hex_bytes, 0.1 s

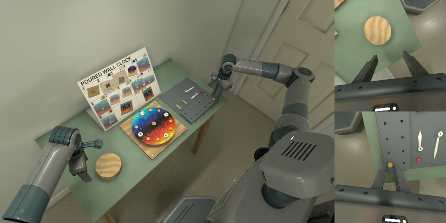R 373 936 810, 0 100 0, -49 0 87, 25. L -259 825 290, 0 100 0, 36 0 -93, 80. Base. Camera 980, 7 81 58, 100 -8 0

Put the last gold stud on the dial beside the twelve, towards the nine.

7FF7FE830800800800CD18008008008008008005FF800800800
